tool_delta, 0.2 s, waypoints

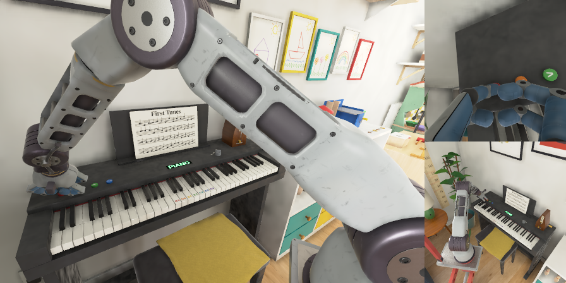R -445 403 488, -39 82 42, 90 25 35, 0, tips 0 0 147, 18 12 109, -18 11 108, -18 -11 108. Base. Camera 1189, 2 40 92, 100 -6 0

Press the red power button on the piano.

R503497480t500500500i500501500m500500500r500500500 B500500500
